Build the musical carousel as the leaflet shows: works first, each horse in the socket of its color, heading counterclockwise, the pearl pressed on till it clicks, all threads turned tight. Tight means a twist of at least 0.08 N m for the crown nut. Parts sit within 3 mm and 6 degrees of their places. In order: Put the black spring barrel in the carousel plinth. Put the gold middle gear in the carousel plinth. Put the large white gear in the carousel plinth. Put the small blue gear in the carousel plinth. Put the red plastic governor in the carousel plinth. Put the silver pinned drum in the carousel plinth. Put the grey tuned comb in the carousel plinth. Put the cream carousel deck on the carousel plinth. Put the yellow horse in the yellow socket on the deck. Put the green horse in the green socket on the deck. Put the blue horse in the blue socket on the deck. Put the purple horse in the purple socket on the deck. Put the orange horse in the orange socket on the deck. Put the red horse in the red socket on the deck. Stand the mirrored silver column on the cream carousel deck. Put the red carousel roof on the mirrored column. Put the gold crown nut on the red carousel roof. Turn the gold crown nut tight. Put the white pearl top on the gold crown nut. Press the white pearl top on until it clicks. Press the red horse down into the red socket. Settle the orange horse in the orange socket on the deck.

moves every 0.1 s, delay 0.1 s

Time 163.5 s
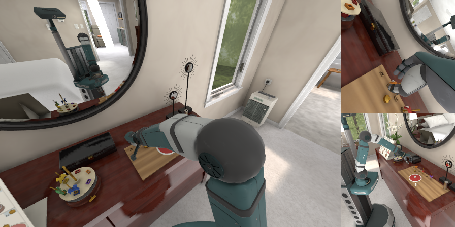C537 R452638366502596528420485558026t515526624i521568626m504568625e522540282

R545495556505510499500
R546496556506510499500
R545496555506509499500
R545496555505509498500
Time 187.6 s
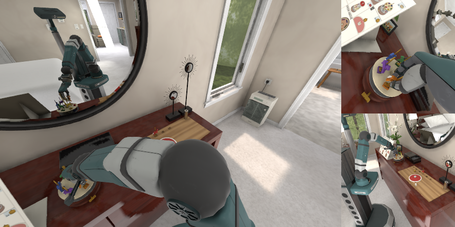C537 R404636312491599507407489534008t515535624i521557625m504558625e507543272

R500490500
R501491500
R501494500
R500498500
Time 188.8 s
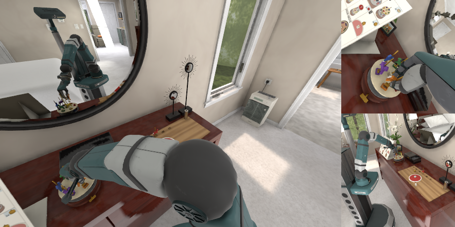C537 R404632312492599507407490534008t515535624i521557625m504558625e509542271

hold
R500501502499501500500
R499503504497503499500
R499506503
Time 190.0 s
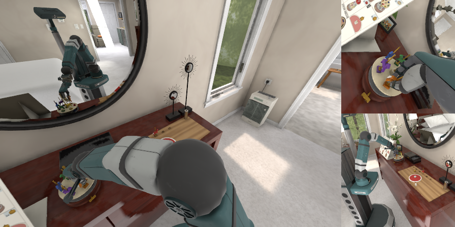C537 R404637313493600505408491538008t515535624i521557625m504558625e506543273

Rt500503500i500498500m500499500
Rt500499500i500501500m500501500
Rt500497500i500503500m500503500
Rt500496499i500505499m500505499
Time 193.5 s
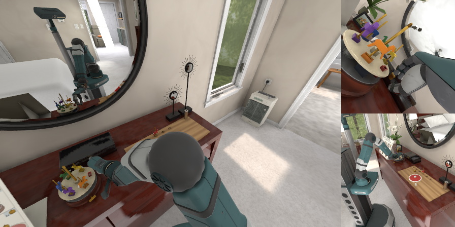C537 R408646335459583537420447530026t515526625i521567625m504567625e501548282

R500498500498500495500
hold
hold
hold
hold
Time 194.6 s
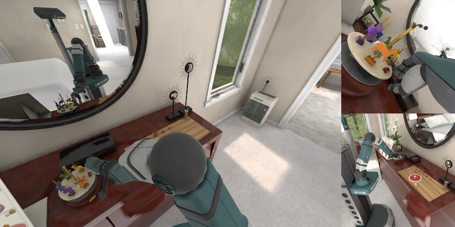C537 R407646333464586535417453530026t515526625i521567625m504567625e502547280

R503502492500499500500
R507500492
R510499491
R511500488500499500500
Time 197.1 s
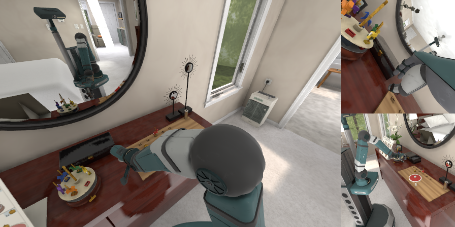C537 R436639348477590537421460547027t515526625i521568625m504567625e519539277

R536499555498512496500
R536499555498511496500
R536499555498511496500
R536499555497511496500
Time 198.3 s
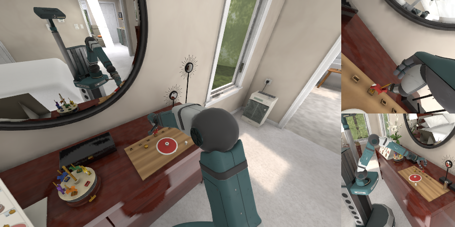C537 R473638403502595532441476577027t515526625i521568625m504567625e523547299

hold
R501507499
R501514498
R500518498
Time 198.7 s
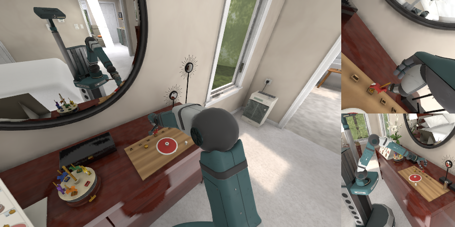C537 R473639403502595532441475577027t515526625i521568625m504567625e523547299

R500518499
R500519500
R500519500
R500517500
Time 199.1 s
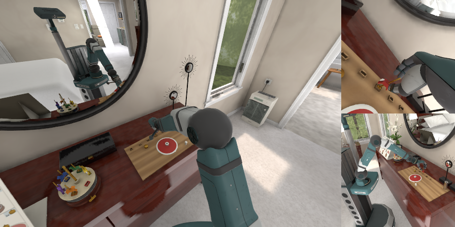C537 R473648402502595532441475577027t515526625i521568625m504567625e521550303

R500513500
R500507500
hold
hold
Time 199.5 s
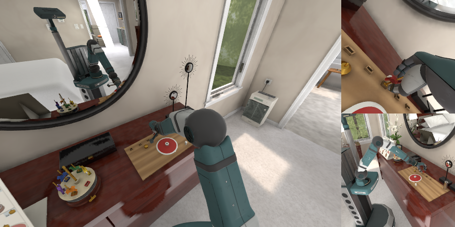C537 R473653402502595532441475577027t515526625i521568625m504567625e520552305

hold
Rt500507500i500496500m500495500
hold
Ri500496500m500495500
Rt500506500i500495500m500495500
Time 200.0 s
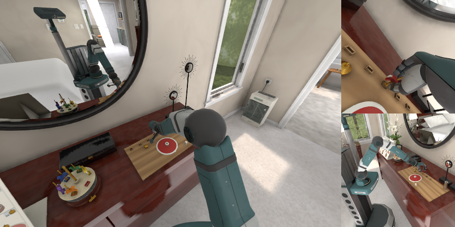C537 R473653402502595532441475577019t515530625i521565625m504564625e520552305

Rt500505500m500495500
Rt500505500i500495500m500495500
Rt500500499i500495500m500500499
Rt500500499i500495500
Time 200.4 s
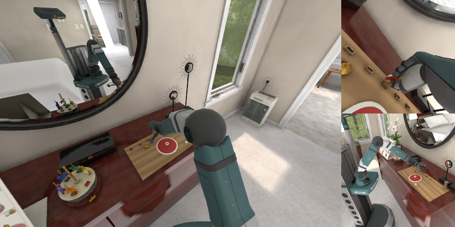C537 R473653402502595532441475577011t515534625i521560625m504560626e520552305

Rt500507498i499499499m500498499
Rt501512497i499498498m500496499
Rt501515496i499496498m500495499
Ri500494498
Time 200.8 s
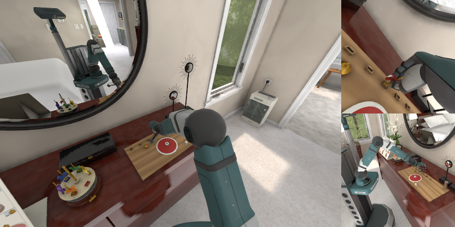C537 R473653402502595532441475577009t515535625i521559625m504560625e520552305

Rt501512497i500493498m500494498
Rt501511497
hold
hold
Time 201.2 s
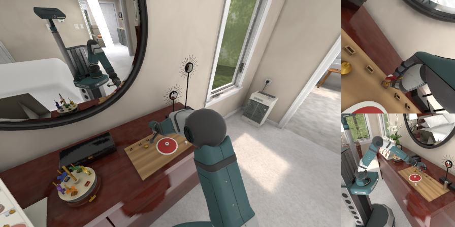C537 R473653402502595532441476577008t515536625i521559625m504559626e520552305

hold
hold
R500491500
R497483497500499500500
R487480483500496500500
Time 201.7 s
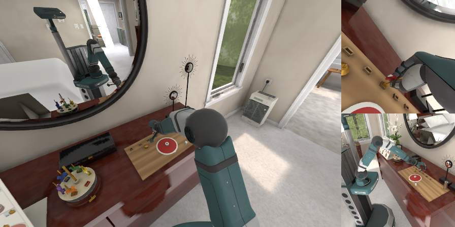C537 R473652402502595532441476577008t515536625i521559625m504559626e520551304

R476482468500493500500
R468485457500491500500
R463487451499490500500
R460489449499489500500
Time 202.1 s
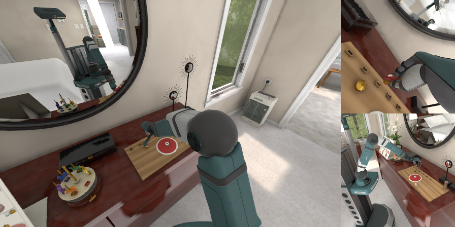C537 R462643388499595532433475570008t515536625i521559625m504558625e520546295

R459489448500488500500
R459489448500487500500
R459489448499487500500
R459490447499487500500
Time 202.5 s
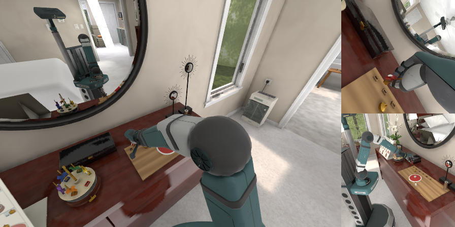C537 R447639369494595532423475558008t515536625i521559625m504558625e519541284

R459489447499487500500
R459489446499487500500
R459489447500487501500
R459490447500487501500
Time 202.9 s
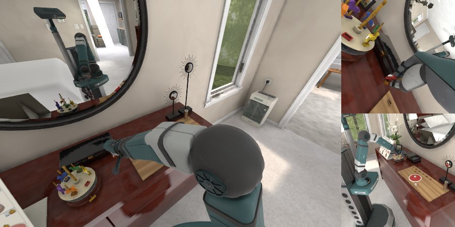C537 R428634344488595530412476541008t515536625i521559625m504558625e518539277

R459490447499487500500
R460492449499488500500
R465497453499489500500
R475504466500492501500
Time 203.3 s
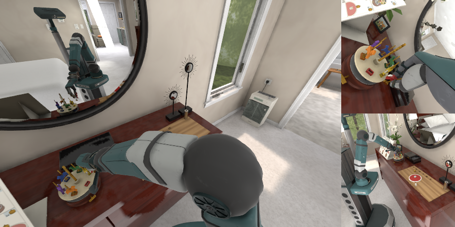C537 R411630323483595527406476524008t515536625i521559625m504558625e515539272

R485510480500496501500
R493508491
hold
R500500498500500500500
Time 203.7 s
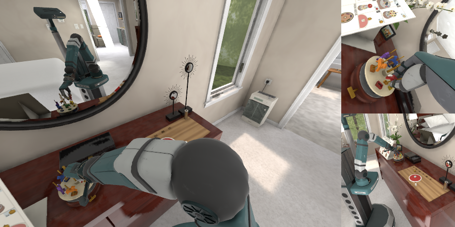C537 R405633316481595526405476519008t515536625i521559625m504558625e511540271

Ri499494498m501494497
R500500499
R500499498500499497500
R501499497500498494500
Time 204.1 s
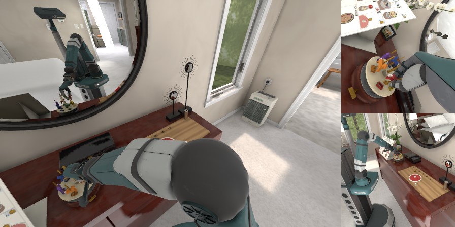C537 R405633315481595526405476518008t515536625i521559625m504558625e511540271

R501499496500497494500
R501499497500497495500
R501499498500498497500
R500500499
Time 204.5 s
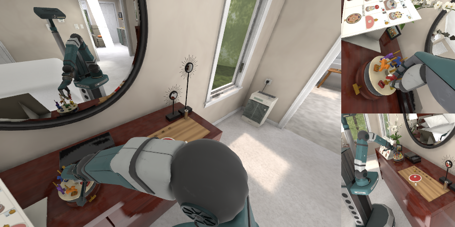C537 R406632314488596525402484515008t515536625i520559625m504558625e511541271

R500500500
hold
R500500500499500499500
R499502501498501497500
R498504503498501496500
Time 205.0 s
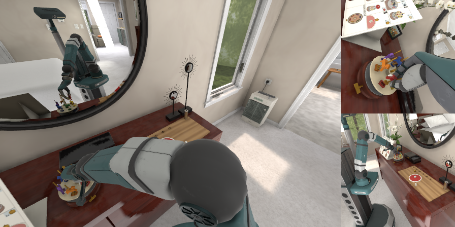C537 R406633314490596524402486515008t515536625i520559625m504558625e511541271

R499506502
R500507501499500499500
R500507500
R500506500t499511496
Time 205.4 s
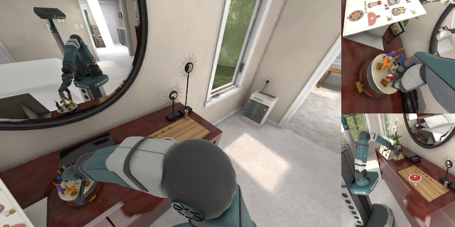C537 R406636314493597523402490516008t515536625i520559625m504558625e508542272

R500504500500500500500
hold
hold
hold
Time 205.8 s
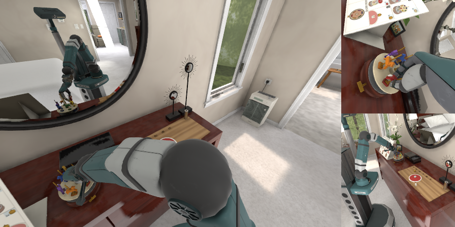C537 R405637314493597522402490516008t515536625i520558625m504558625e507542272

Rt500506498i500497499m500497499
Rt500501500i500500501m500499500
Rt500498500i500502500m500502500
Rt500496500i500504500m500504500
Rt500494499i500506499m500506499
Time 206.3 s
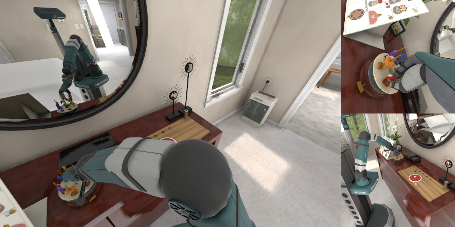C537 R405637314493597523402490516011t515534625i521560626m504559625e507542272

Rm500505500
Rt500497500i500502500
hold
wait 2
R500491500t500501500
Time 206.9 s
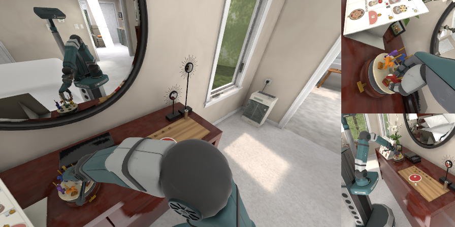C537 R405637314493597523402490516021t515529625i521564625m504565625e507542272

R500483500
R501477500
R501476500
R502474501501500502500
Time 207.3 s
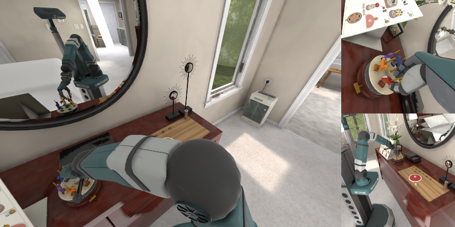C537 R406631314493597523402490516020t515529625i521564625m504565625e510541271

R506476502503499504500
R517489505509498511500
R526503508515498518500
R531512509518499521500
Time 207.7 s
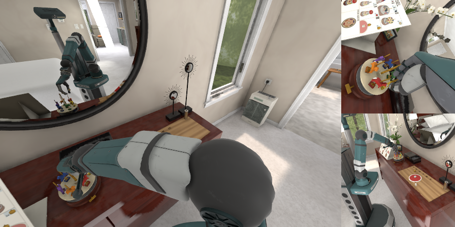C537 R407622315488596527402484514020t515530625i521564625m504565625e518538268

R532518510520500522500
R530528510520501520500
R526539508518501517500
R516548506511501510500
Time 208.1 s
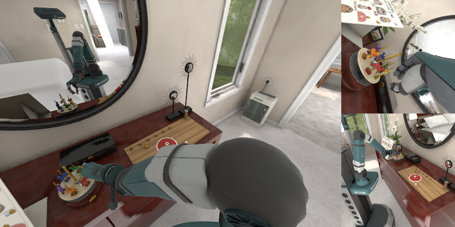C537 R421629320458573553414449502020t515530625i521564625m504565625e520537268

R506552503
R502542501
R501527501
R501512500
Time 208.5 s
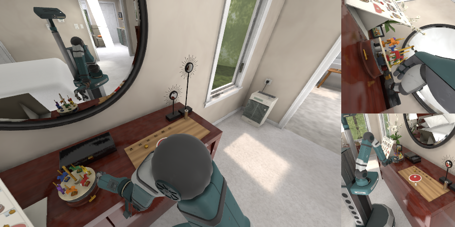C537 R425647322452564560419441498020t515530625i521564625m504565625e502547279

R500504500500500500500
hold
hold
Rt500494500i501506500m500506500
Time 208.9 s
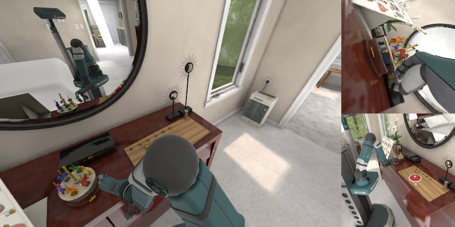C537 R425651322452564561419441498020t515530625i521564625m504565625e499549281

Rt500482500i501518500m500517500
Rt500471500i500529500m500527501
Rt501469500i500531500m500532501
Rm500524500
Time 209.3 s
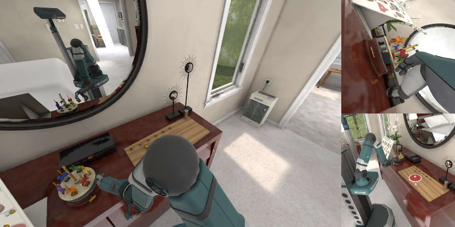C537 R425651322452564560419441498062t515509625i521587626m504585626e499549281

Rt500486498
Ri500504499
hold
hold
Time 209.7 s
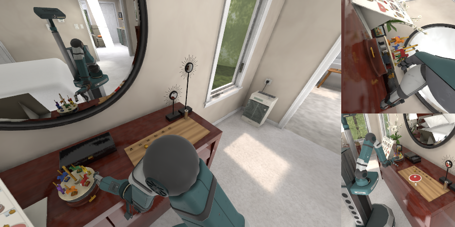C537 R425651322452564560419441498096t515490624i521602625m504604626e499549280

Ri500501500
hold
hold
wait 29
R496501500
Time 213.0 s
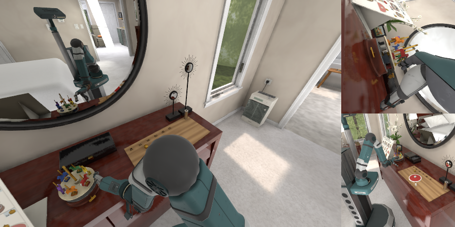C537 R425651322452564560419441498096t515490623i521604625m504604626e499549280

R492502499500499500500
R490503498
R490503496500498500500
R493502494499498500500
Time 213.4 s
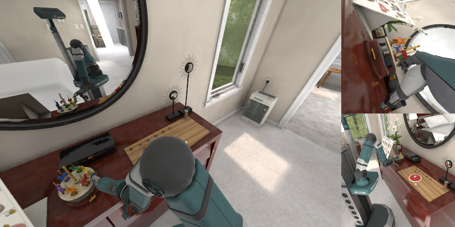C537 R422652322451564560419441497096t515490623i521604625m504604626e498550281

R497501492497499500500
R500500491494499500500
R500499489492500500500
R499499488491499500500
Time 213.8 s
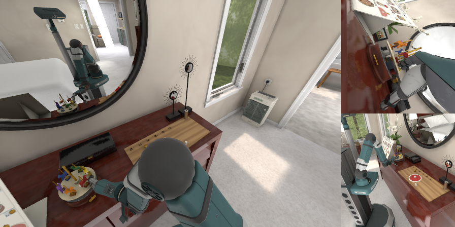C537 R420653318450567555419441499096t515490623i521604625m504604626e497550279

R499499487491499500500
R499499490493500500500
R499500494495500500500
R499500497
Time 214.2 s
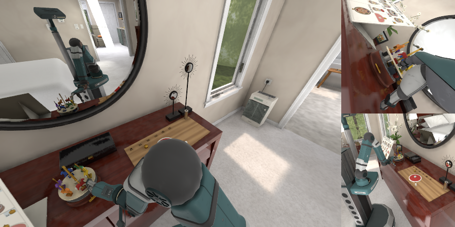C537 R419653313450573546419441506096t515490623i521604625m504604626e499548277

R499500498
hold
hold
R506497498
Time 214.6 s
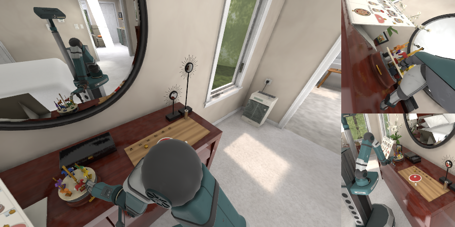C537 R419653312450574545419441506096t515490623i521604625m504604626e500548277

R512494498499501500500
R513491505495503499500
R510490514490506496500
R507489526485510494500
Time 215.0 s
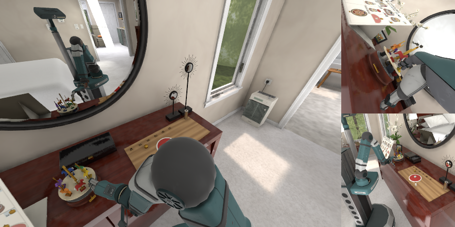C537 R423651313451575544419442510096t515490623i521604625m504604626e504545275

R504487533480513492500
R496486532477514491500
R488485527476513492500
R480485522476513491500
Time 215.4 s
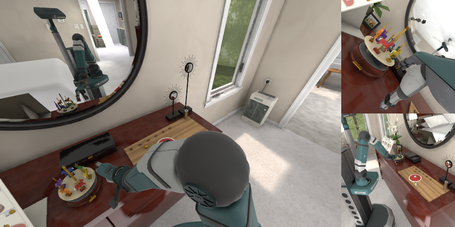C537 R424646324467590527418458539096t515490623i521604625m504604626e513540274

R474485517476513490500
R471485515477513490500
R471486514478514490500
R473488512480514490500
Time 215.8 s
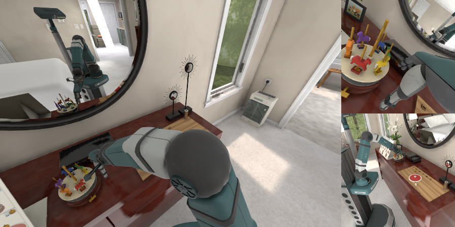C537 R414640331483598497425489565096t515490623i521604625m504604626e509543278

R476489511483513491500
R482491508488510493500
R489494505493506495500
R495497502497503498500
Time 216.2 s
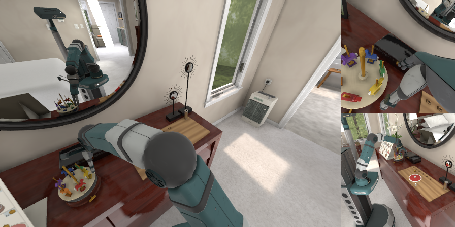C537 R403635335494596473440518578096t515490623i521604625m504604626e499550284

hold
hold
R501493498502497500500
R502486496504493499500
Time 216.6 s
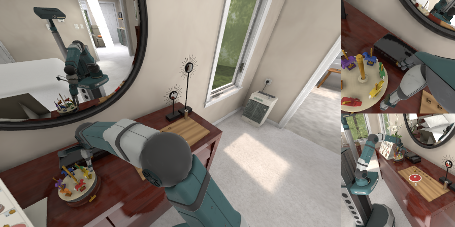C537 R403634335494596472441520578096t515490623i521604625m504604626e497552285

R505483493507487499500
R506483490510481499500
R508483487513478498500
R508484486514476498500
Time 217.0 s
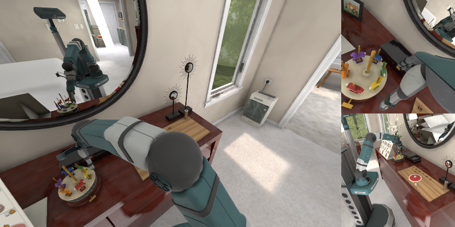C537 R405627332501599484425512565096t515490623i521604625m504604626e501548282

R508486486515476498500
R508488486515476497500
R509490486515477497500
R509491486515478498500
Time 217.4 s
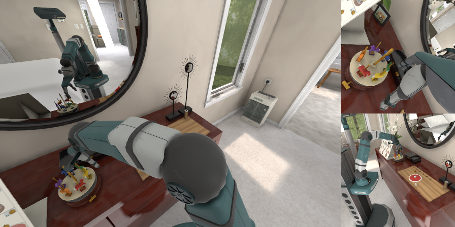C537 R408622327506600505408504539096t515490623i521604625m504604626e508543276

R508494487515479498500
R507498488513481497500
R506503491509487498500
R504506495506492499500
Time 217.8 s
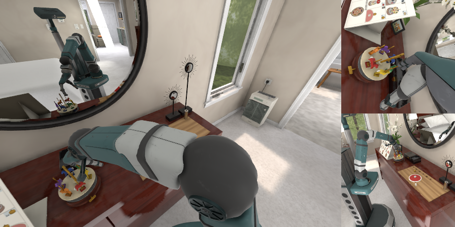C537 R412619322504595531400502506096t515490623i521604625m504604626e514540271

R501505498
R500502499
hold
hold
hold
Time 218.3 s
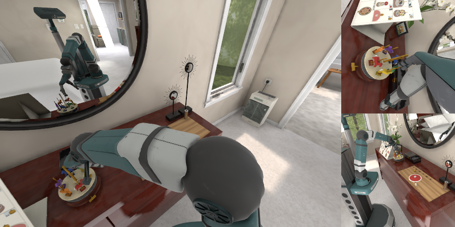C537 R413621322503594534400503501096t515490623i521604625m504604626e515539271

R500501500
R500504500
R500508499
R500511499
R500511499
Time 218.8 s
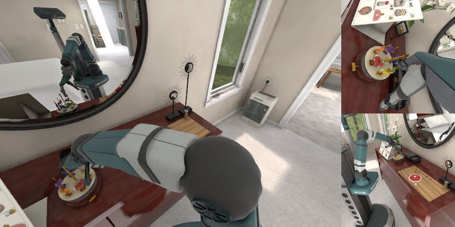C537 R413623321503594534400503502096t515490623i521604625m504604626e514539271

R501509499
R502506500
R503503501
R504501501
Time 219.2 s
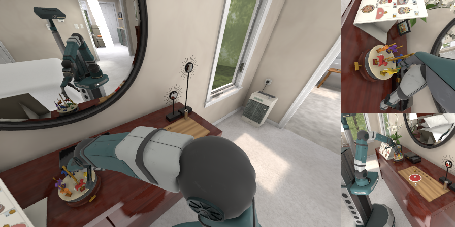C537 R413627321503594534400503502096t515490623i521604625m504604626e513540271

R504500501
R504500502500501500500
R504500502
R504499501
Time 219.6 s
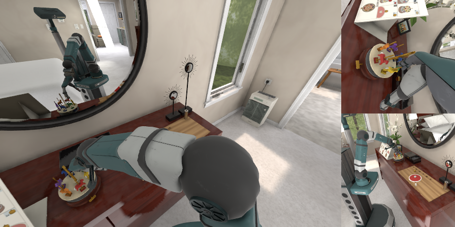C537 R414627322503594534400503502096t515490623i521604625m504604626e514539271

R504499501
R503500502
hold
hold
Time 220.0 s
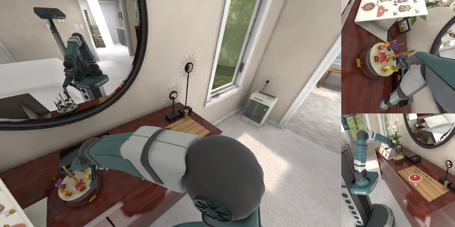C537 R416627322503594534400503503096t515490623i521604625m504604626e515539271

R499499499
R498497499
R498492499
R499487499
